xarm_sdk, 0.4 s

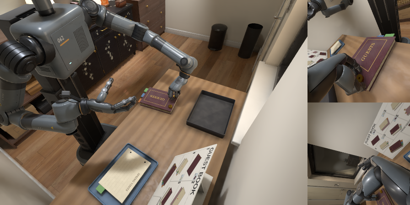R 430 -170 364, 41 89 21, 87 -31 -38, 96, tips 17 -13 122, 29 106 123, 6 107 125, -18 107 121. L 578 166 46, 3 0 -100, 52 85 2, 33, tips 17 -22 124, 26 -72 125, 6 -71 124, -13 -40 66. Camera 712 -590 812, -23 64 -73, 95 29 -5
right.set_servo_cartesian([429.6, -170.3, 363.8, -61.1, -64.5, -51.2])
right.set_gripper_position(850)
right.move_thumb(16.8, -12.7, 121.9)
right.move_index(29.1, 106.0, 123.5)
right.move_middle(5.6, 107.0, 124.6)
right.move_ring(-18.0, 106.8, 121.1)
left.set_servo_cartesian([578.3, 166.5, 46.3, 178.9, 1.4, 148.5])
left.set_gripper_position(289)
left.move_thumb(17.1, -22.3, 123.8)
left.move_index(25.8, -71.5, 125.1)
left.move_middle(5.6, -71.3, 124.3)
left.move_ring(-13.1, -40.1, 66.3)

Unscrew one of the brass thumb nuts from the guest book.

right.set_servo_cartesian([429.4, -171.0, 363.8, -61.0, -64.5, -51.2])
left.set_servo_cartesian([579.4, 164.3, 47.1, 178.7, 0.9, 135.4])
left.set_gripper_position(286)
left.move_thumb(17.1, -22.4, 123.8)
left.move_index(25.7, -71.4, 125.1)
left.move_middle(5.6, -70.9, 125.0)
left.move_ring(-13.3, -40.1, 66.4)
